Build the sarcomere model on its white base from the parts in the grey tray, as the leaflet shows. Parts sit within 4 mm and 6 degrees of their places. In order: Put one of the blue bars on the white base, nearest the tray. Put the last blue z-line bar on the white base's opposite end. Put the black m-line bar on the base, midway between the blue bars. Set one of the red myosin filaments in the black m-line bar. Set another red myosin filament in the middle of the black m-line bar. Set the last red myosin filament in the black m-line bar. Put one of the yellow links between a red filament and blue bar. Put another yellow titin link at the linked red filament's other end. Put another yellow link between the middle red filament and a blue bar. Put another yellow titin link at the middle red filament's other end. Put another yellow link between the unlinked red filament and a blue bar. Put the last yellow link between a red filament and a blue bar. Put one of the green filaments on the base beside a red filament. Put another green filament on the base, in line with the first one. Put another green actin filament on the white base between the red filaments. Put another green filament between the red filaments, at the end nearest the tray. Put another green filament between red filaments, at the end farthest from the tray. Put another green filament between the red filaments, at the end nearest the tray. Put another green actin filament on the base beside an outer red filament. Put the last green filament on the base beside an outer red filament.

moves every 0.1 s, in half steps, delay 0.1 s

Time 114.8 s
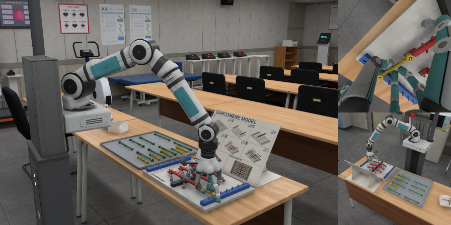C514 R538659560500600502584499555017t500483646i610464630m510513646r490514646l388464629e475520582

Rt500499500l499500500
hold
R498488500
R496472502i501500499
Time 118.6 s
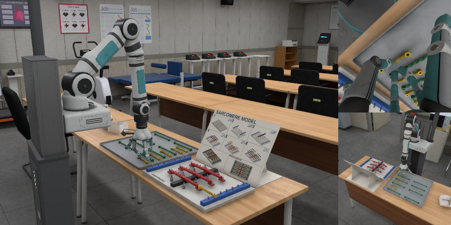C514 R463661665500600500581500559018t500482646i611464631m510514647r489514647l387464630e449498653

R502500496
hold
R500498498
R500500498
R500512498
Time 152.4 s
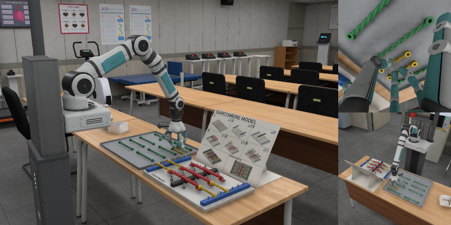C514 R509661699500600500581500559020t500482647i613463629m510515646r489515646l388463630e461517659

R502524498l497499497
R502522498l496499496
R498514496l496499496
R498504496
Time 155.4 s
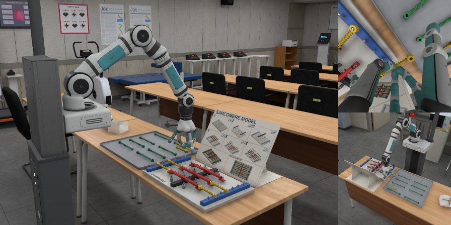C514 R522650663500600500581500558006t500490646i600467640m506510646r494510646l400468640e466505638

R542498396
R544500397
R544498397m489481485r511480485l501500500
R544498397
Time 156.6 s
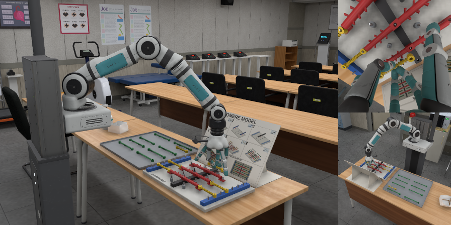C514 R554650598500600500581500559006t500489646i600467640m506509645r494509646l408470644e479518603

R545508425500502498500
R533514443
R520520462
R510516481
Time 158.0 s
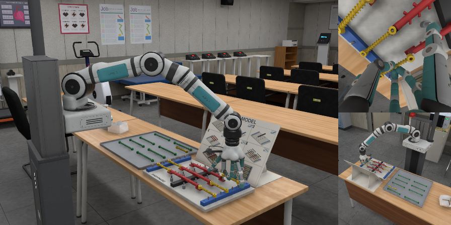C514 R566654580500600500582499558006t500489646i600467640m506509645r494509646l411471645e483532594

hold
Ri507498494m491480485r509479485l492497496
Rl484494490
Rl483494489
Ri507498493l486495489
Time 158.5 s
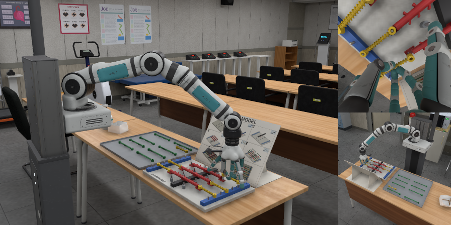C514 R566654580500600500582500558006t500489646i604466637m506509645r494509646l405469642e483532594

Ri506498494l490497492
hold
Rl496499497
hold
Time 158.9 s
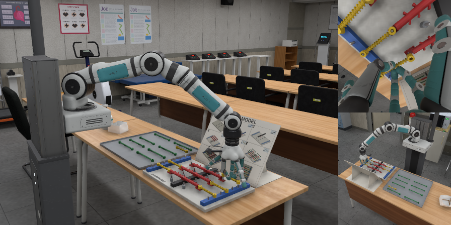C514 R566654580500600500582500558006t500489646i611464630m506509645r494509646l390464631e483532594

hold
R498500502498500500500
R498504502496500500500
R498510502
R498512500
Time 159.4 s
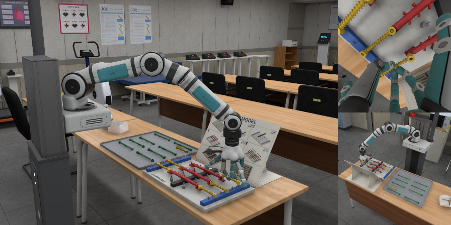C514 R566655580500600499582501558006t500489646i612464629m506509645r494509646l388464629e484533595

R496514500
R496516500
R498510500
hold
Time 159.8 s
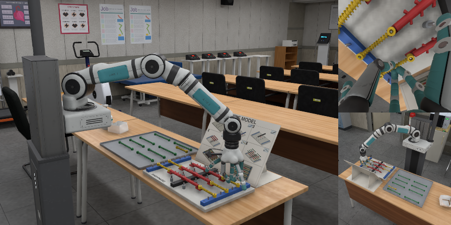C514 R565659580500600499582501558006t500489646i612464629m506509645r494509646l388464629e484535595

R498498500
hold
hold
hold
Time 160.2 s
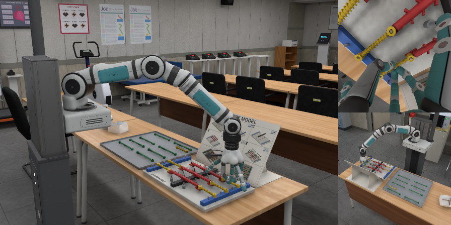C514 R565659580500600499582501558006t500489646i612464629m506509645r494509646l388464629e484536595

Rt500513492m495489493r505489493
Rt500501500m500499500r500499500
Rt500499500m500501500r500501500
Rm500501500r499501500
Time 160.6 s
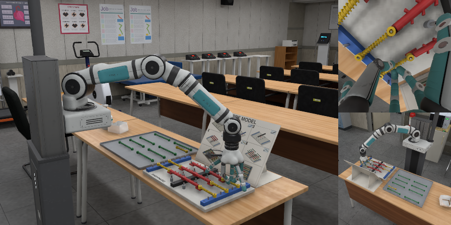C514 R565659580500600499582501558008t500488647i612464629m507510646r493510646l388464629e484536595

Rt500500499m500500499
Rt500500499m501500499r499500499
Rt500498499m502502499r498502499
Rt500498499
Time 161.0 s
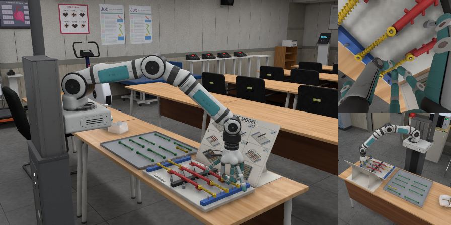C514 R565659580500600499582501558011t500486646i612464629m508511646r492511646l388464629e484536595

Rt500498499m502502500r498502500
Rt500498501
Ri501500500m501501501r499501501l499500500
Ri500500501
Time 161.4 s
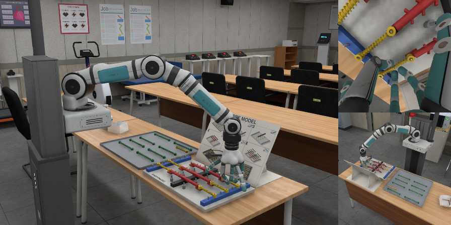C514 R565659580500600499582501558016t500484646i612464629m510513645r491513646l388464629e484536595

Rt500499500i500500501
Rt500499500
hold
R498488500
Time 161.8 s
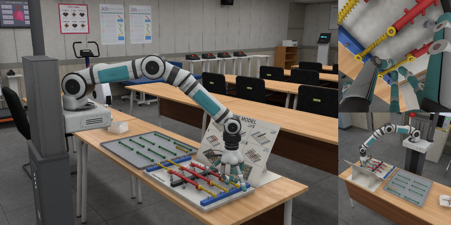C514 R565659580500600499582501558018t500483646i613463629m510514646r490514646l387463629e484536595

R496472502
R485460515i500500499
R468460539
R452468563
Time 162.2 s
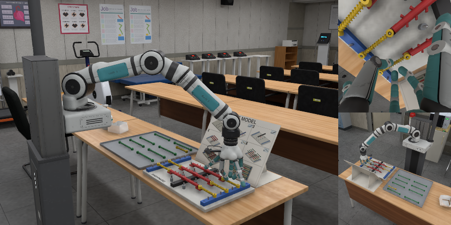C514 R564654582500600499582501558019t500482646i612464630m510514646r490514646l387463629e483531595

R437480580i504499496
R432490587i504499496
R432494591
R435498593
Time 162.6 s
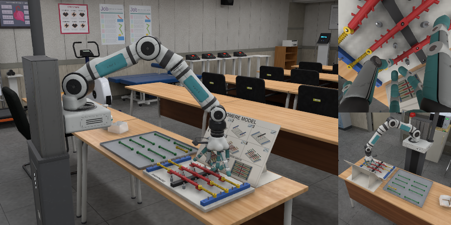C514 R551650599501600498582501558019t500482646i610464632m510514646r490514646l387463629e479517603

R437498594
R439498596502498502500
R443498596
R445498596
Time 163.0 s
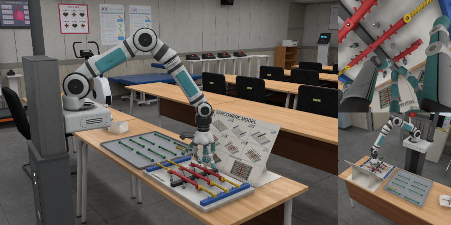C514 R537650619500600499581501558019t500482646i610465632m510514646r490514646l387464629e474509614

R447498599
R451498601
R456498603502500500500
R458498602
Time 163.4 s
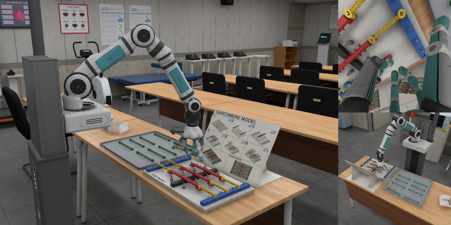C514 R526650641500600499581501558019t500482646i610465632m510514646r490514646l387464629e470505625

R462498604
R468498606
R474498607
R478500607
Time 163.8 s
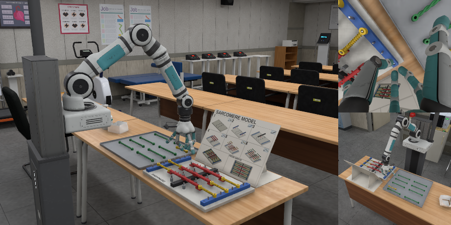C514 R519650663500600499581500558019t500482646i610465632m510514646r490514646l387464629e465504638

R482498608
R490500609502498500500
R500504608
R506516600
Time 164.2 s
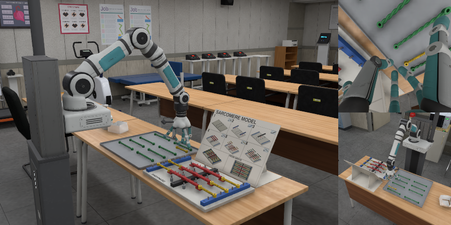C514 R515651687500600499581500559019t500482646i610465632m510514646r490514646l387464629e462508650

R506528586
R504538560
R503542532
R501534512
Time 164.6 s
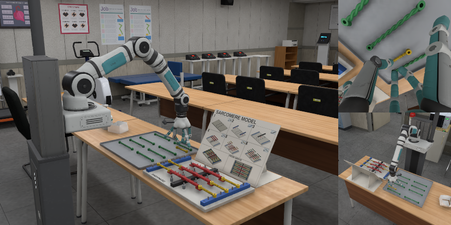C514 R516657704500600499581501559019t500482646i610465632m510514646r490514646l387464629e462519660

hold
R500500498
hold
hold
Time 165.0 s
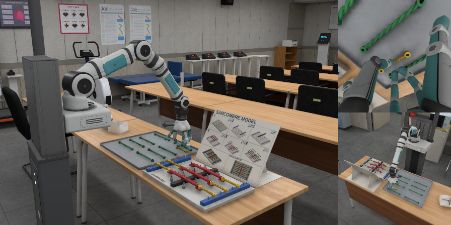C514 R516661705500600500581500559019t500482646i610465632m510514646r490514646l387464629e463523661

hold
hold
R502498496
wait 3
R500512496502500500500
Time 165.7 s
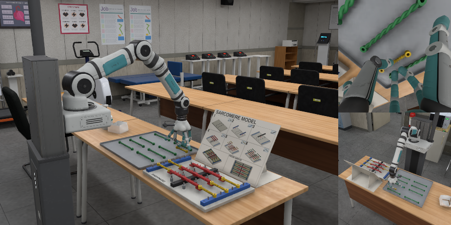C514 R517661704500600500581500559019t500482646i610465632m510514646r490514646l387464629e463523661

R499524494
R500526496
R500518498
R500508498
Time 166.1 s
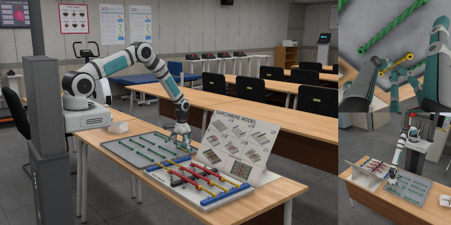C514 R517665704500600500581500559019t500482646i610465632m510514646r490514646l387464629e464525661

hold
hold
Rt500501500i503499497r501499500
Rt500505500m498497500r502496500
hold
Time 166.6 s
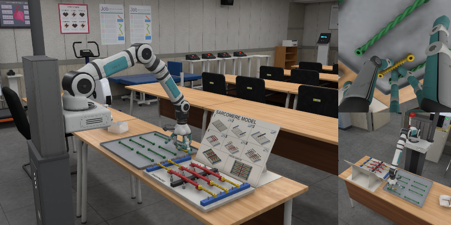C514 R517666704500600500581500559018t500483646i610465632m510514646r490514646l387464629e465526662

Rt500505500m498497500r503496500
Rt500504500m497496500r503496500
Rt500501500m499498500r501500500
Rt500512492i502499498m494491494r507491493l501500501
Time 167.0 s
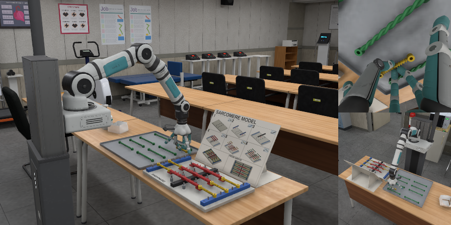C514 R517666704500600500581500559010t500487647i610465632m508511647r492511647l387464629e465526662

Rt500523483i499500501m488484486r512483485l504501504
Rt500525482i495501504m487482485r513481484l506502506
Ri494502505l507502506
R500496498t500526480i494502505m487481484r513480483l507502506
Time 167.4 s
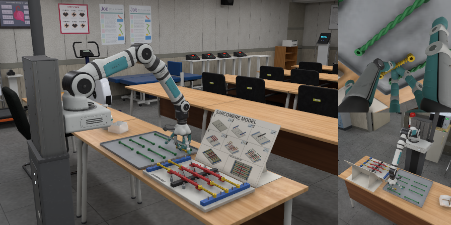C514 R517666704500600500581500559006t500489645i607465635m506510645r494509646l391465633e465526662

R500484498t500526479i494502504m487481483r513479482l506502505
R500466496l504501503
R497444486t500526479m487480483l503501502
R495432470t500527478i495502503m487479482r514478481
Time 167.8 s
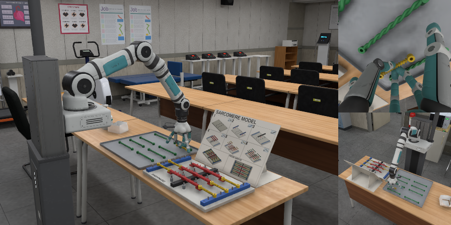C514 R517662704500600500581499559006t500490645i600468640m506510645r494509645l398467639e464524661

R490436441t500528477i494502504m486478481r514477480
R487452411i494502504l502501501
R488472391i496501502l503501502
R489488385r514476480l504501502
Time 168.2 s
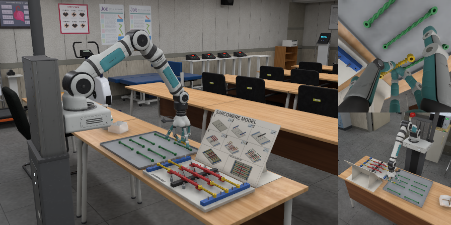C514 R515650690500600501581499559006t500490645i594469643m506510645r494509645l401468640e461510653

R495498384l504501502
R501500383i498501501
R509500385i497501501l503501502
R515500388l504501502
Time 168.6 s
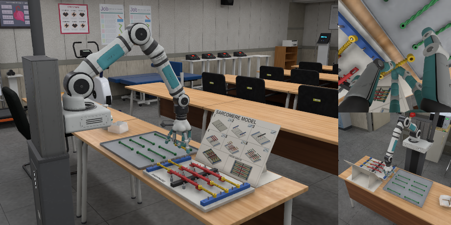C514 R515650665500600501581499559006t500490645i592470644m506510645r494509645l405469643e463503641

R519506402
R518514418
R513520443498498500500
R507522463i499500500m487478481r513476480l501501500
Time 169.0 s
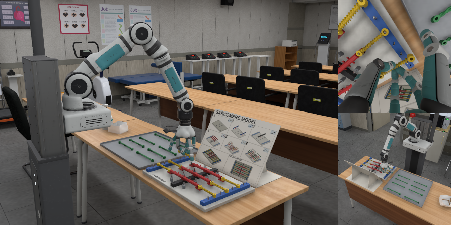C514 R519652645500600501581499559006t500490645i590471645m506510645r494509645l409470645e467503630

R502514484
hold
hold
hold
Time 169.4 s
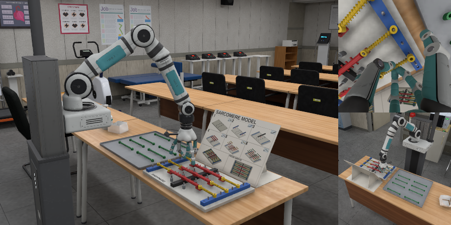C514 R520655642500600500580500560006t500490645i588471645m506509645r494509645l410471645e469505628

hold
hold
R498498500
hold
Rr512475480l501500501
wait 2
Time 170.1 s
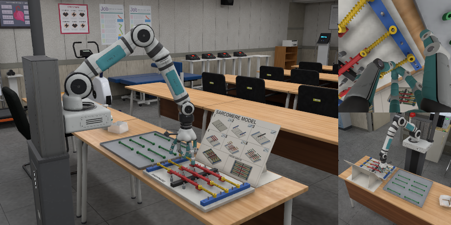C514 R520655643500600500580500560006t500490645i589471645m506509645r494509645l410471645e469505628

Ri515495491l488496492
Ri517494489l486496491
Ri517495489r513475479l486495491
Ri513496490l486495489
hold
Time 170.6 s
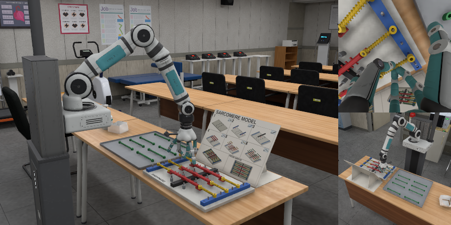C514 R520655643500600500580500560006t500490645i603466636m506509645r494509645l399467638e469505628

hold
hold
hold
hold
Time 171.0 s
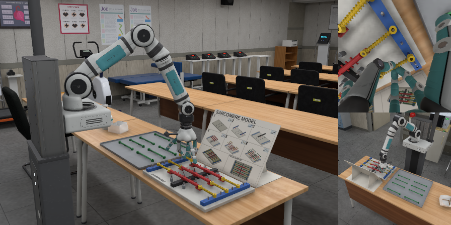C514 R520655643500600500580500560006t500490645i611464630m506509645r494509645l389464630e469505628

R496502498
R496504498500498500500
R496510500
R498512500
R500516500500498498500
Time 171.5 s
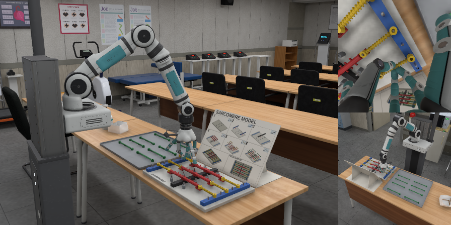C514 R520656643500600500580500561006t500490645i611464630m506509645r494509645l389464630e469505629

R500516498
R498512498
hold
hold
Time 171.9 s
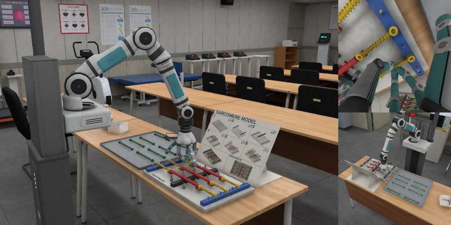C514 R519659643501600500579500561006t500490645i611464630m506509645r494509645l389464630e471508629

hold
hold
Rt500515490m493488492r507486491
Rt500501500m500499500r500499500
Rt500499500m500501500r500501500
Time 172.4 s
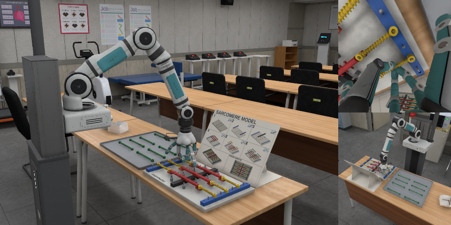C514 R520659643501600500579499561006t500489645i611464630m506509645r494509645l389464630e471508629

Rm500501500r500501500
Rt500500499m500500499r500500499
Rt500500499m501500499r499500499
Rt500498499m502502499r499502499
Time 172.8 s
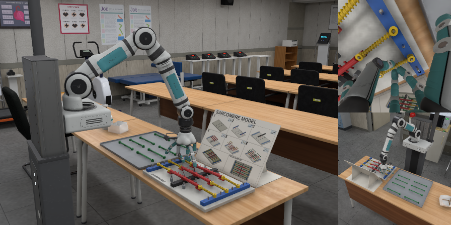C514 R520659643501600500579499561010t500487646i611464630m507511646r493511646l389464630e471508629

Rm501501500
Rt500498499m501501500
Rt500499501m501501501r498502501
Rt500498501i501500500m501501501l499500500
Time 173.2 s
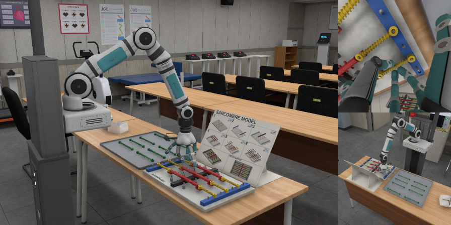C514 R520659643501600500579499561014t500485645i611464630m508513645r492513645l389464630e471508629

Ri500500501m502502501l500500501
Rt500498501i500500501r499501501l499500500
Ri501500500
hold
R500490500
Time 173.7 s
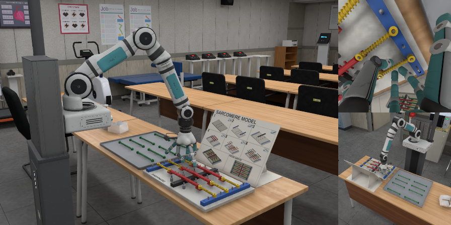C514 R520659643501600500579499561019t500482646i612464630m510514646r490514646l388463629e471508629

R498474500
R485462507
R462458522
R440466540
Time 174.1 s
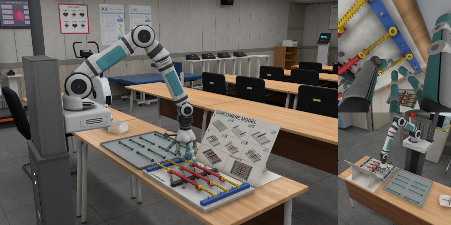C514 R518655643501600500579499561019t500482647i612464630m510515646r490514647l388463629e468504629

R421480552500502500500
R409492557
R407496559
R407498559
